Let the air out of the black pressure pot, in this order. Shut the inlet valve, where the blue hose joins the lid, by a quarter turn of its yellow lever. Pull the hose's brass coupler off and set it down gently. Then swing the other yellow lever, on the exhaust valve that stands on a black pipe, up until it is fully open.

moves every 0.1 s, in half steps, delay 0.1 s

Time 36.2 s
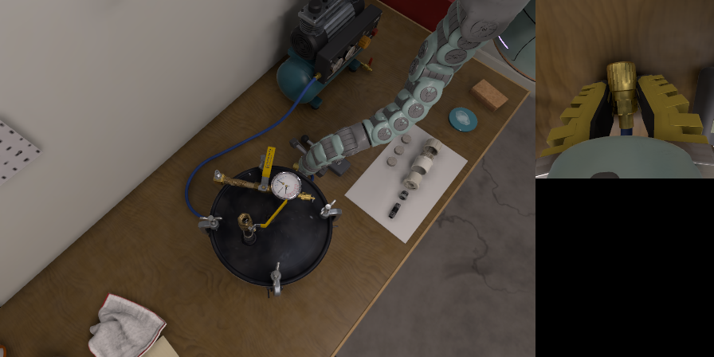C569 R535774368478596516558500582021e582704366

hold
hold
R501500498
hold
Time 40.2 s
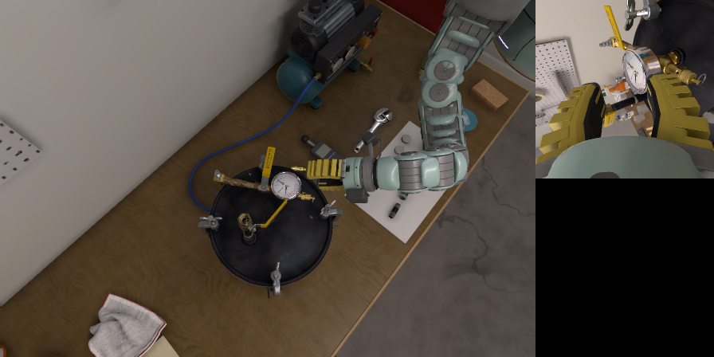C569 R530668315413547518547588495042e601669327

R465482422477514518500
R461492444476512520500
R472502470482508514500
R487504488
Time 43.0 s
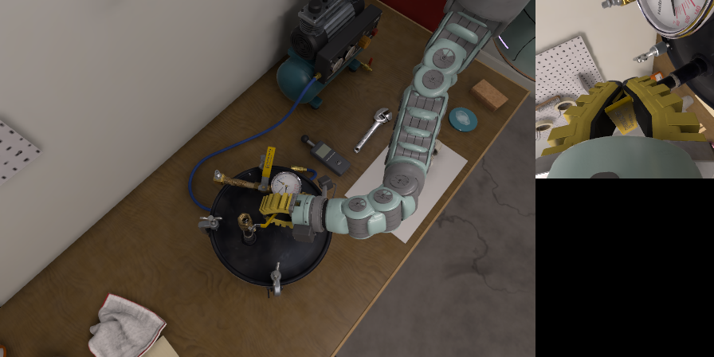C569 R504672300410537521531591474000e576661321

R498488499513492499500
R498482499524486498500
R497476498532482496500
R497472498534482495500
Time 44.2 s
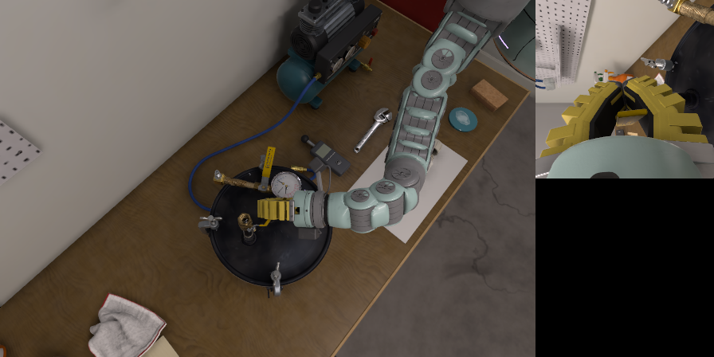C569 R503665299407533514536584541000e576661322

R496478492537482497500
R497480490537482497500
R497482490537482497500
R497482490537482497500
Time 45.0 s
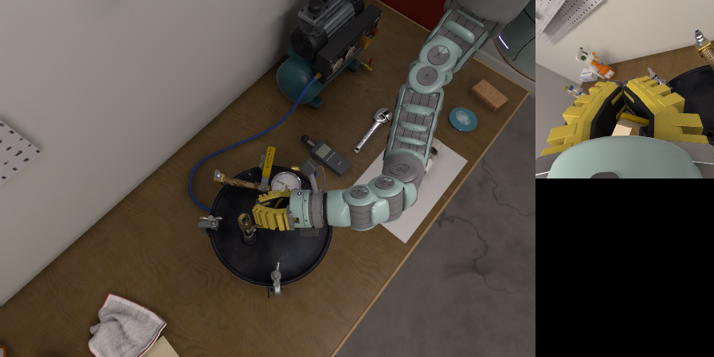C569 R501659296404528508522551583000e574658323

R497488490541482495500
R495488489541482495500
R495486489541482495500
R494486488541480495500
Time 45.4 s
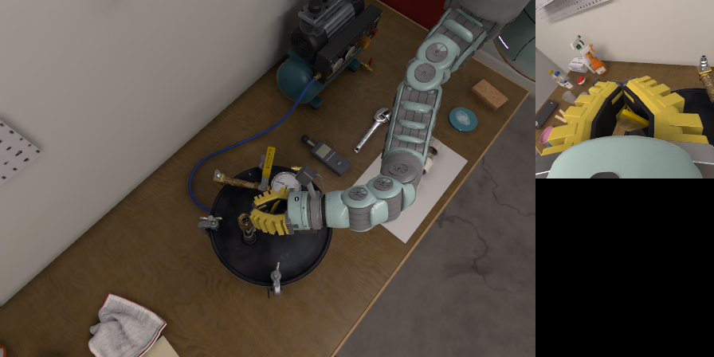C569 R499657294404526505513527595000e573657323

R492486487541480495500
R491486486540482497500
R487484483540482499500
R487484481540482499500
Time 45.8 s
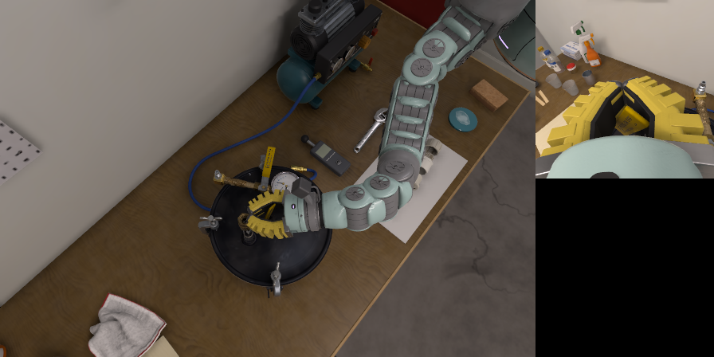C569 R497656292403525500500501600000e571654324

R484486478540484502500
R482486474539484504500
R482496470538482503500e481468496
R482502470538484503500e483464490
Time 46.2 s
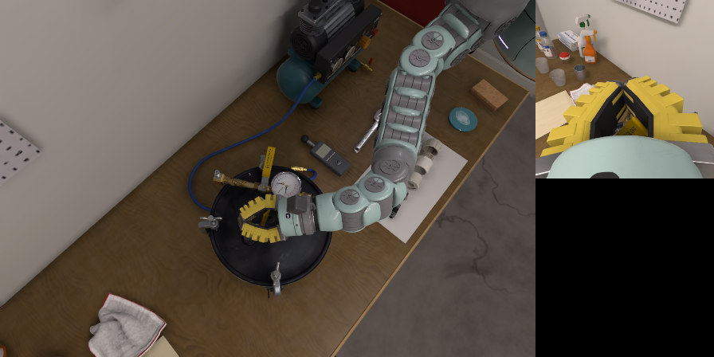C569 R494652288402521495489474596000e567649325

R481506471536488502500e487458481
R483508475532492501500e488452476
R490510483518496499500
hold
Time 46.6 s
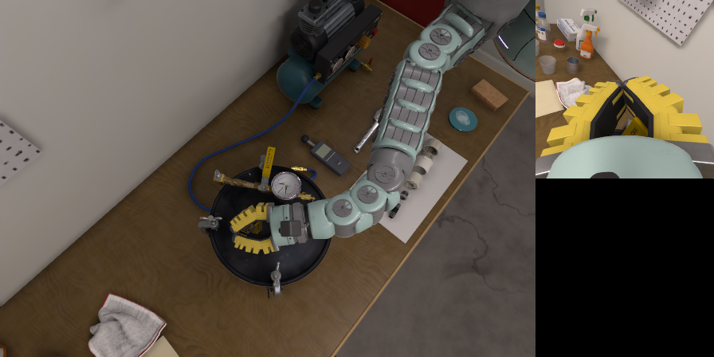C569 R490652284402520492483452586000e564641323

hold
R501508496500500497500
hold
hold
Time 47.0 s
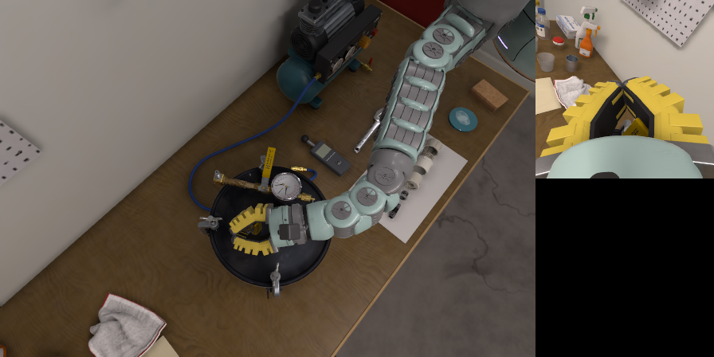C569 R490652284403521492482451585000e564639322

hold
R501504498498500499540
R500500500500500500540
R500500500500500500540
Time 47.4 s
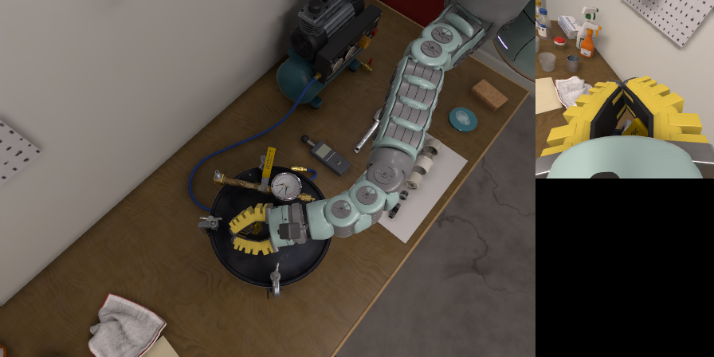C569 R490652284403521491482451585000e564639323

R500500497500502500540
R500500500498502499539
R500502500
hold
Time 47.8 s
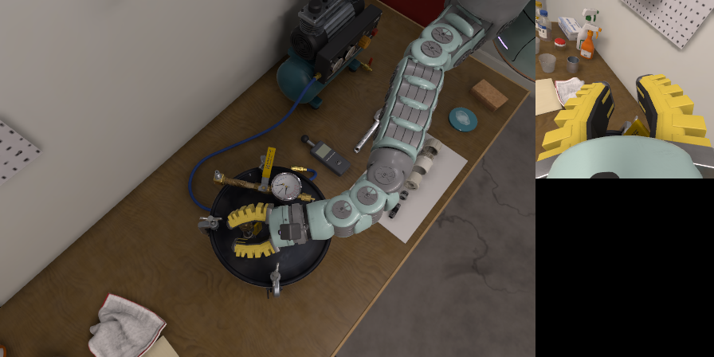C569 R490651283402520491482451585030e564639323

R500506500
hold
R502500501
R509498504488504499500
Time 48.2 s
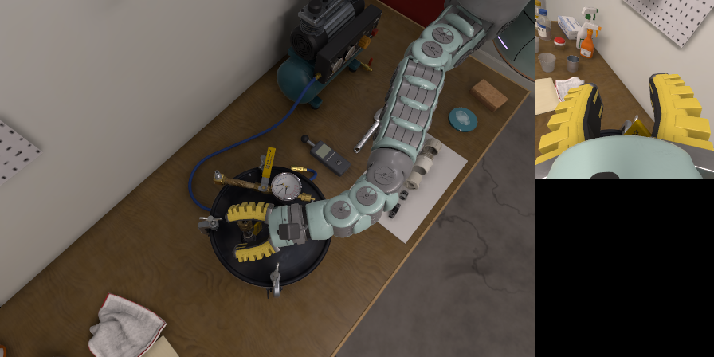C569 R490652283403521491482451585047e564639323

R517494510477506498500
R524494515468508496500
R528494516466508495500
R543490512468506496500
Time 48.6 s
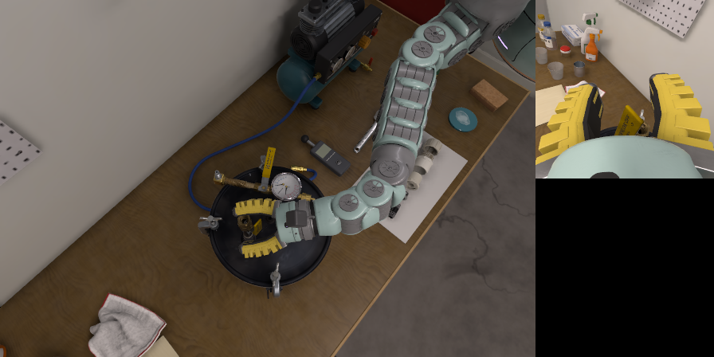C569 R494651285403521491484466593047e565643325

R559486511472506497514
R571480508475506497500e558524498
R574478507478506496523e566520491
R567482507482506497500e564518487
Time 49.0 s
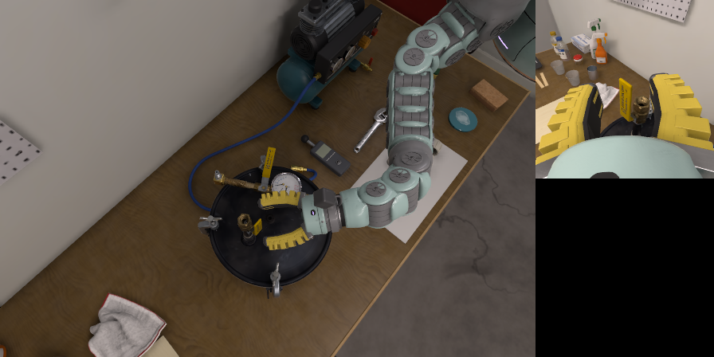C569 R506647287403522490487486598047e573649327

R554486505487504501500e552516486
R532494504494504501500e531510488
Re514504495
hold
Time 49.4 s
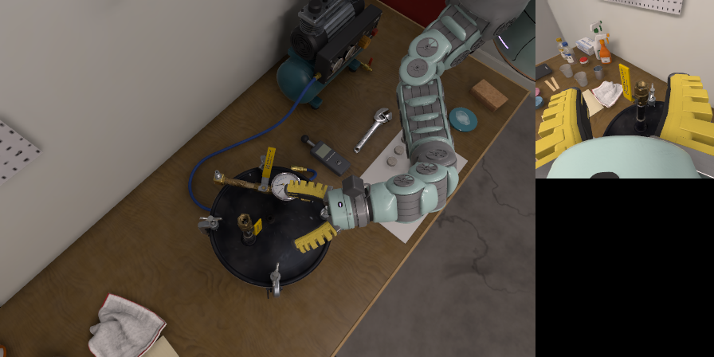C569 R515644288403521491490494599071e584652325

R500500500500500500500
hold
hold
R498502499
hold
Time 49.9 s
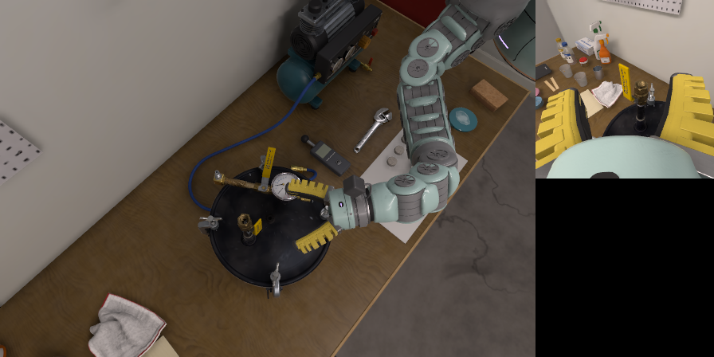C569 R515644288403521491490494599071e584652325

hold
hold
hold
hold
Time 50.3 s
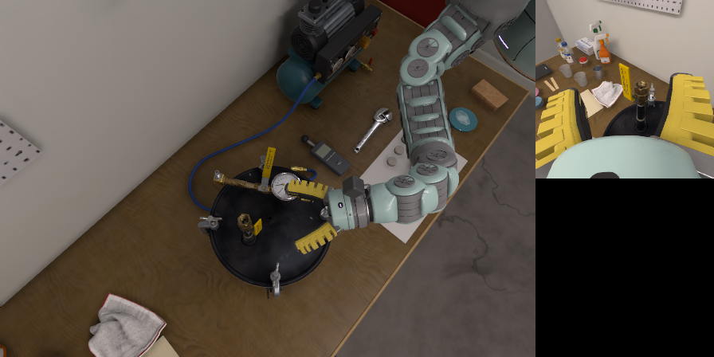C569 R515645288403521491490494599071e584652325

hold
hold
hold
hold
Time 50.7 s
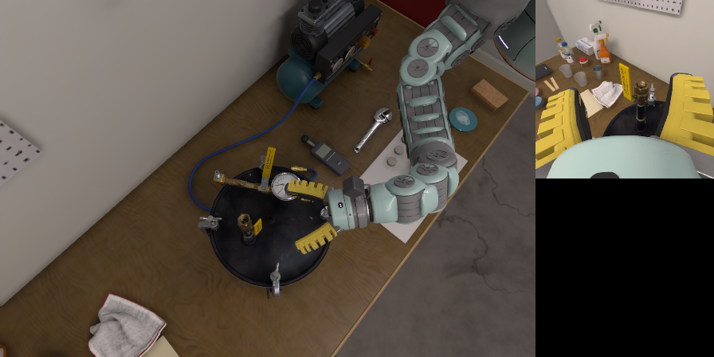C569 R515645288403521491490494599071e584652325

done
